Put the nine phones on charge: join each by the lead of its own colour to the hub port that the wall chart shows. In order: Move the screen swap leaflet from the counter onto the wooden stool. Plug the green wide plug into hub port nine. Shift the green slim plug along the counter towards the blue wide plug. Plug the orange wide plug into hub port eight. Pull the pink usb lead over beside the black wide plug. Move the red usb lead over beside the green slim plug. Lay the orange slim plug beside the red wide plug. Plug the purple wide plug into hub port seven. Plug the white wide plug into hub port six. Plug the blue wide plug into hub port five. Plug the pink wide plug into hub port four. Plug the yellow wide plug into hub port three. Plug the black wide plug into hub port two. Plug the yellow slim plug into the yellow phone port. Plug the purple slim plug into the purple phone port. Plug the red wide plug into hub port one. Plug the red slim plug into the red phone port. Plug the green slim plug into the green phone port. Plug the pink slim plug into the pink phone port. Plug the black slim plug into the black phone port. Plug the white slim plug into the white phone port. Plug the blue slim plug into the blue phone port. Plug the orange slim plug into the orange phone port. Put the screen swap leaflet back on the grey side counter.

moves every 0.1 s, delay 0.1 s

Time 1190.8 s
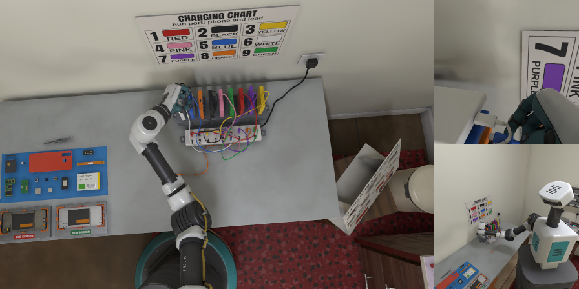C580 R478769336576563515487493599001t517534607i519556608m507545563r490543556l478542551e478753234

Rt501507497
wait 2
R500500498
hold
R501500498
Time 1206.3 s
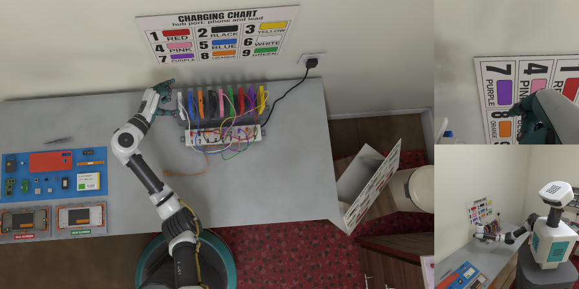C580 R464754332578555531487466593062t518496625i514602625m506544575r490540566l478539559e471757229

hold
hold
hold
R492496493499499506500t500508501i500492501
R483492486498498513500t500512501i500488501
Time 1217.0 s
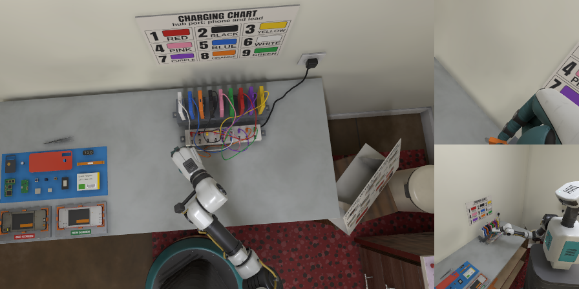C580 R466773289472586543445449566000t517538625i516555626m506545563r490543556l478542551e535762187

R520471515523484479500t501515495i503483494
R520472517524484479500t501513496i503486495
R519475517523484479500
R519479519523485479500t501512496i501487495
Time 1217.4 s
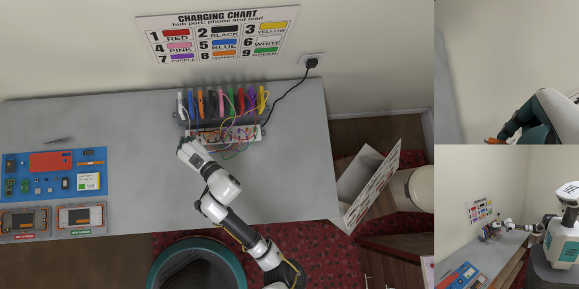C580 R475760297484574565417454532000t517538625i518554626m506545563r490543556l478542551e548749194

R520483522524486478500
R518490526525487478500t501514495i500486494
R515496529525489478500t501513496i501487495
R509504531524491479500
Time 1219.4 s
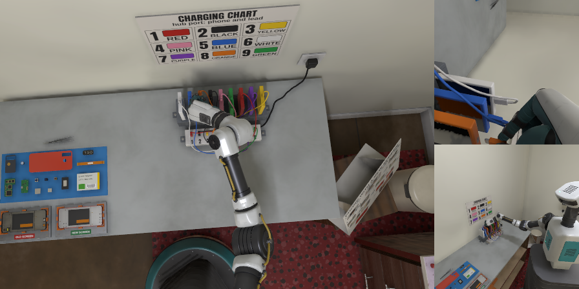C580 R484769334491559580400493493000t516539625i516555627m506545563r490543556l478542551e523741220

Ri504476490
Rr499501500
hold
hold
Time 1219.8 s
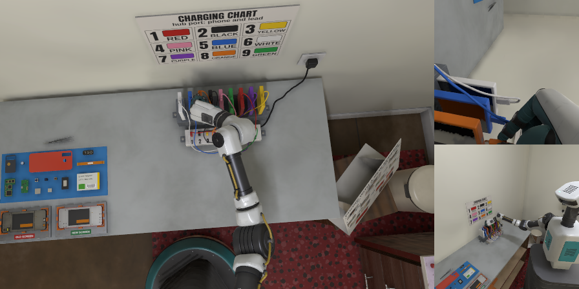C580 R485769334489559580401492493000t515539625i516555627m506545563r490543556l478542551e523741220

hold
hold
R500500498
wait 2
R499499499
hold
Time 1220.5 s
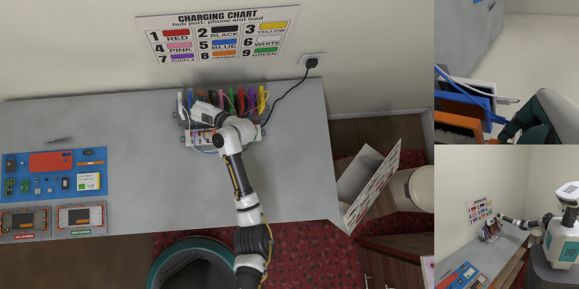C580 R485769334489559580401492493000t515539625i516555627m506545563r489543556l478542551e523741220

R499500499
R500501499499503504500
R500502499498505508500
R500502499498504507500
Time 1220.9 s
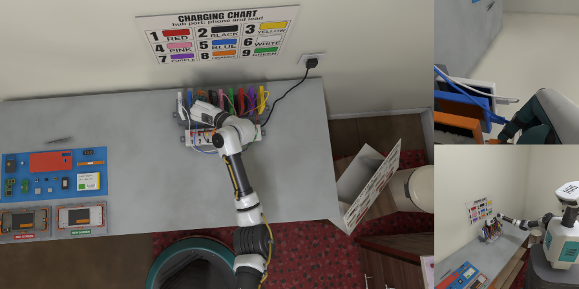C580 R485769334489559580401490494000t515539625i516555627m506545563r489543556l478542551e523741219

hold
R499501499
R499502499
hold
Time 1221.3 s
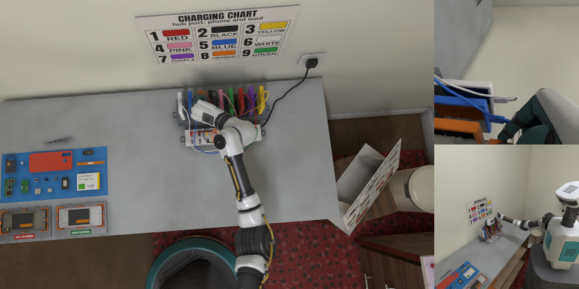C580 R485769334488560579401483498000t515539625i516555627m506545563r489543556l478542551e524742219

R499501499
R499502499
hold
R500502499
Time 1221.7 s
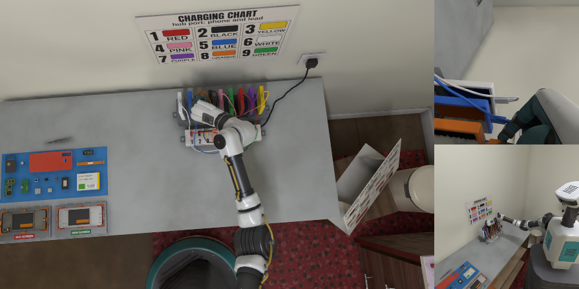C580 R485770334488560579401483498000t514540625i516555627m506545563r489543556l478542551e524742219

hold
R500502499t504526489i505473488
Rt504530486i506469485
Rt505533484i507465482
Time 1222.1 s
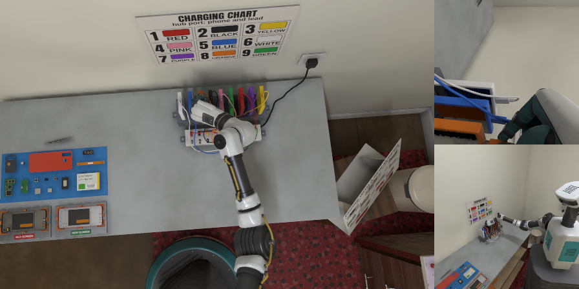C580 R485770334488560579401483498000t514540625i516555627m506545563r489543556l478542551e524742219

Rt506537480i508462478
Rt507542476i510457473
R500502499500498500500t507543474i510456471
Ri510456471
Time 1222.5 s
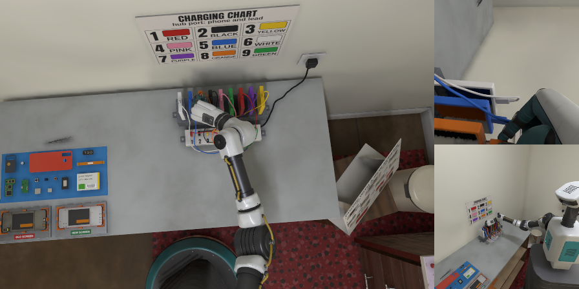C580 R485770334488560579401483498000t513541625i516555627m506545563r489543556l478542551e524741219

R500502500500500500500
R498502499500503500500t508539478i509457474r500500499
R498501499500504499500t508532484i507464481m500500499l500500499
R498501498500504499500t511522491i505473488m500501498r500501498
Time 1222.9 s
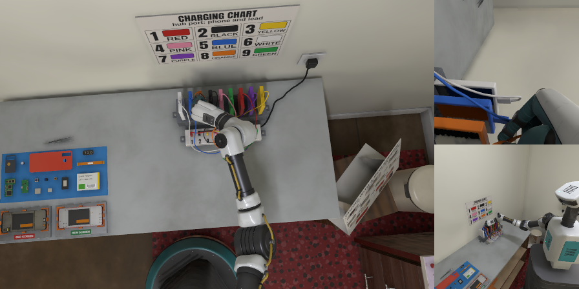C580 R485771334488560579401483498000t507544623i517555626m506545563r489543556l478542551e524742219

Rt510508497i500499500m500499499
R499501499500499500500t510511495i501497498m500498500r500500499
R500501499t510518492i502489492r500499501l501500501
R500500499500499500500t511521490i504485489
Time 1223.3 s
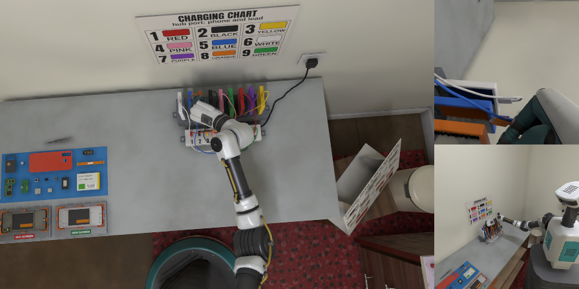C580 R484771334491560579401484501000t508555618i520534618m506547562r490544555l478542550e524743218

R500500499t511525487i503484488
Rt512528483i504483486
hold
hold
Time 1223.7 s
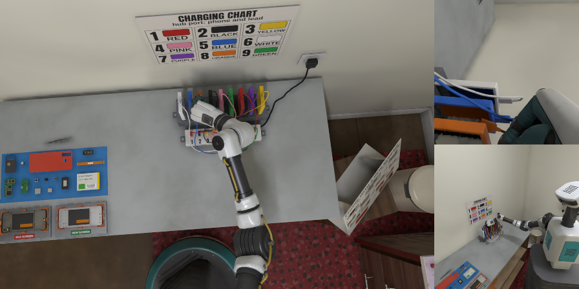C580 R485771334490560579401484500000t507557619i521529615m506547562r490543556l478542551e524742218

hold
Rt512527484i503486489
hold
hold
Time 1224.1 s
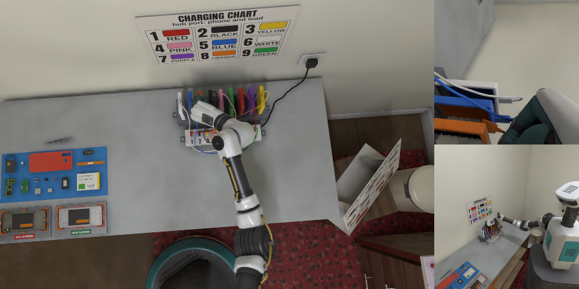C580 R485771334490560579401484500000t508558618i521528615m506547563r490543556l478542551e524742218

Ri504485487
hold
hold
Rt512527483i503488489
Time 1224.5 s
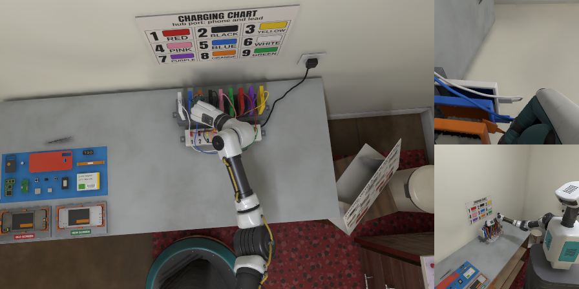C580 R485771334490560579401484500000t508557619i521527614m506548563r490543556l478542551e524742218

Ri503488490
hold
hold
hold
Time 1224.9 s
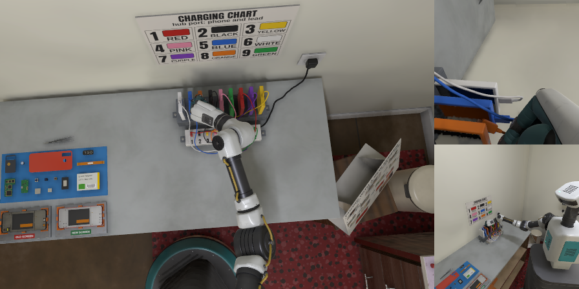C580 R485771334490560579401484500000t508558618i521527614m506548563r490543556l478542551e524742218

Rt511525485i503487489m501498500
hold
hold
hold
Rt511526484
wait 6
Rt512527483
hold
hold
hold
hold
hold
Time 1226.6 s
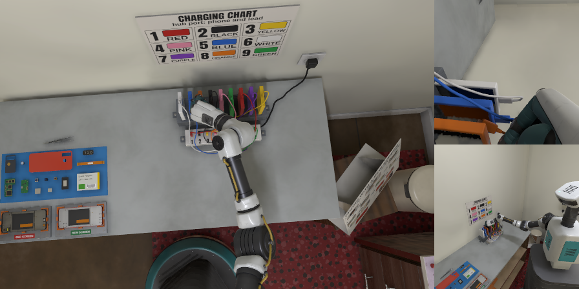C580 R485771334490560579401484500000t508558618i521527614m506548563r490543556l478542551e524742218

hold
hold
Rt511526484
hold
Ri503488490
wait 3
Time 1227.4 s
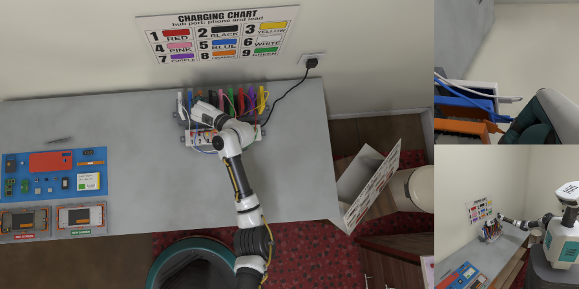C580 R485771334490560579401484500000t509558618i521527614m506548563r490543556l478542551e524742218

hold
hold
hold
hold
hold
Rt512527483
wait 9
Rt511526484
hold
hold
hold
R500496497501500500500
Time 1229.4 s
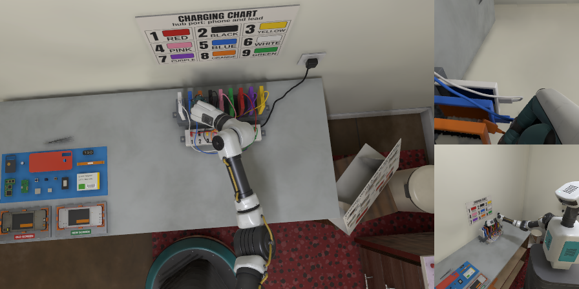C580 R485771334490560579401484500000t508558618i521526613m506548563r490543556l478542551e524742218

R501492495503500500500
R501490495504500500500
R501490495504500501500
R501490494503500501500
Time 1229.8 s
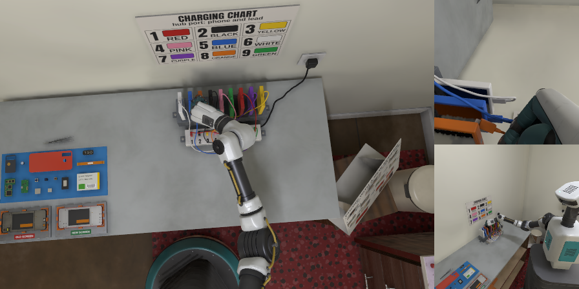C580 R485768332490557582401484499000t509558618i521526613m506548563r490543556l478542551e526743217

R501490493503500500500
R501489489503500500500
R501489486504500500500
R501488483504499500500
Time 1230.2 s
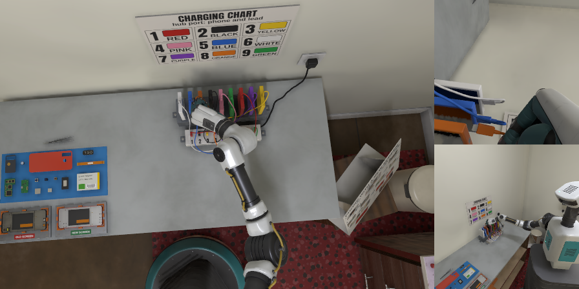C580 R486763329490553584401483499000t509558618i522526613m506548563r490543556l478542551e532744214

R501488483504500500500
R499491481503500500500
R496495479502500500500
R493498475t509520489i501494495
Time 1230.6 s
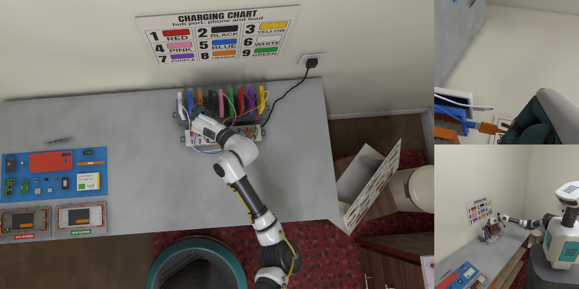C580 R486759322490549586401483498000t509558618i522526613m506548563r490543556l478542551e541744208

R491501472t508512494i500500501m500499499r500501498l500500499
R490502471t508506499i499506505
R490503472t508508497i500503502m500498500r500500499
R488507473t508507498i500500499
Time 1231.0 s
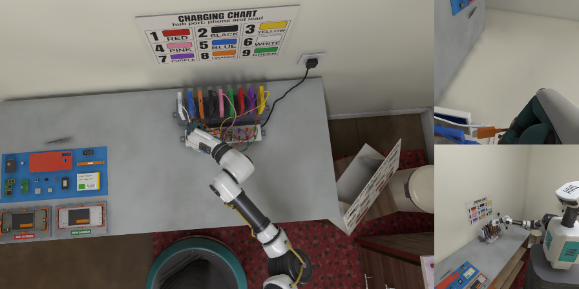C580 R482759311490549587401483498000t508556620i520532618m506549563r490544554l478542550e548744201

R486511474i500499499r500500501l501500501
R484515475i500502501
R482518476t509511496m500497500
R481519477
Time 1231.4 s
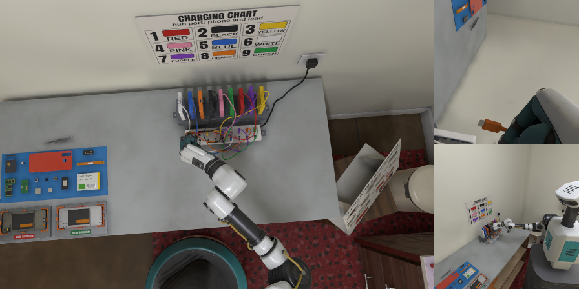C580 R476763300490549587401483498000t507554621i521530616m506548563r490544556l478542550e548749194

R481519477t510516493i500498499
R481520477t511520491i501495497
R481520477t511523488i502491494
R482519480499499500500t512527485i503489491
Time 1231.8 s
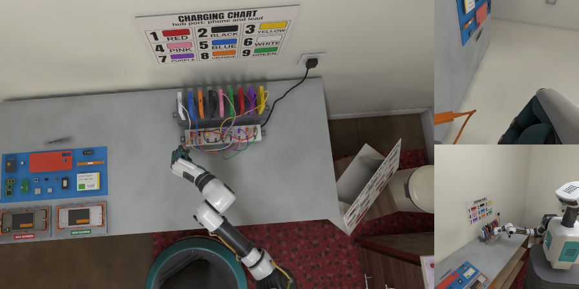C580 R468772289490549587401483498000t507555620i521529615m506548563r490544556l478542551e538762183

R484520483498500500500t512530482i503486488
R485521487497500500500t508489504i496522510
R486522488496500500500t507486504i496525512m500497504r500498504l501498504
R486521489495500500500t507487504i497525512m500496507r500497507l501498506
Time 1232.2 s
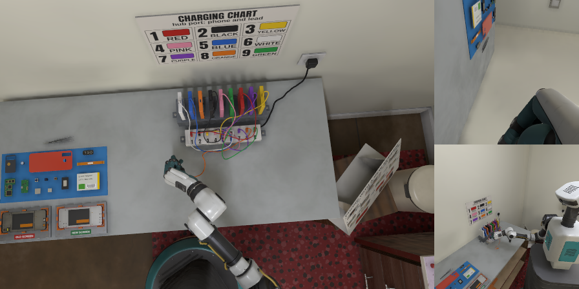C580 R462780284490551585401483498000t507554620i521530616m506547563r490543556l478542551e532767177

R486521489495500500500t508508495i500502501m500498506r500498505l501498504
R485521489496499500500t506504498i502501501m500501497r500501497l500501498
R486521489496499499500t505496501i501507503m500500497r500500497l500500498
R487519490496500499500i501509504r500501498l500501498
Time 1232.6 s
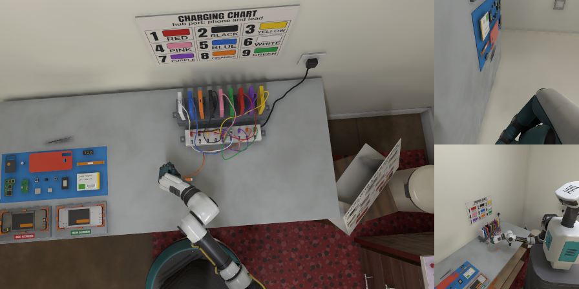C580 R456790279489557581401483499000t509550620i520541622m506545565r490542558l478541553e522771172

R489516491497500500500t504493502i500509503m500499502r500500502l500500502
R494510494498500500500t503495502m500499504r500500503l500500503
Ri501506502r500499503l501499503
Rt503497501i501506502
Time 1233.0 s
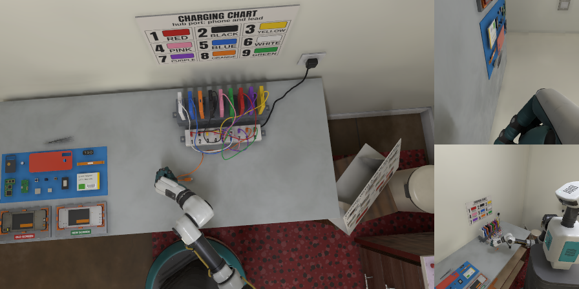C580 R453794276490560579401484500000t509548620i520543623m506544568r490541561l478540555e518772170

Rt503497501
hold
Rt503498501l500500499
Ri501506502m500500499r500500499
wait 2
Ri501507503
Rt502498501
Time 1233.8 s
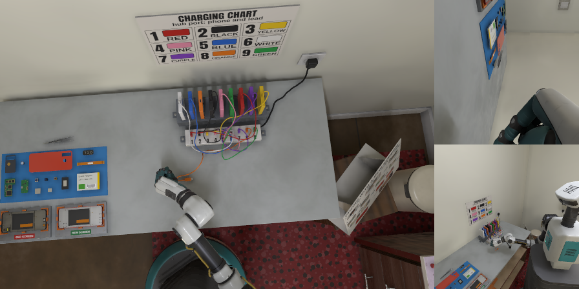C580 R453794277490560579401483500000t509547620i520542623m506543569r490541561l479540555e518772170

hold
Ri501505502
Ri501503501
hold
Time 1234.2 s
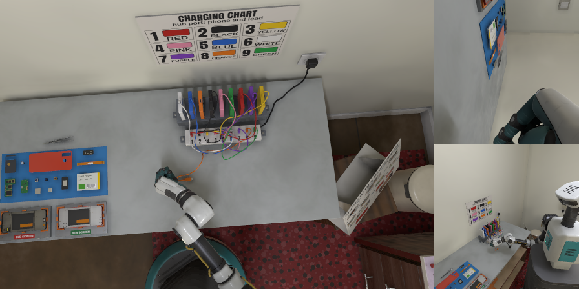C580 R453794277490560579401483500000t509547620i521546624m506543569r490541561l479540555e518772170

hold
R500501499498503501500t502496501i501504501
R502502499494507504500t502488502i500510503m500500502r500500502l500500502
R505504498489513507500t502481502i499518503m500500505l500499503
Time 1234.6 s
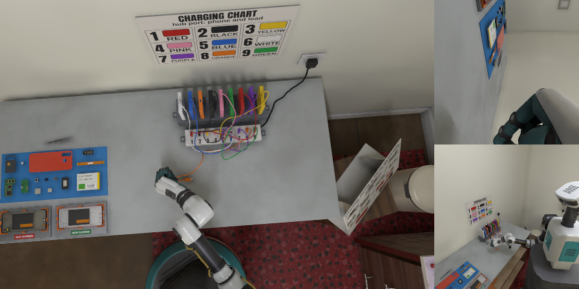C580 R453794276490561579401483501000t509547620i522547624m506543569r490541561l479540555e517773169

R508505497485518510500t501483502i497517501m500500505
R510506497482523512500t501489501r500500502l500500502
R512506497480526514500t501496501i497505499r500500502
R513507497478527515500t502499501
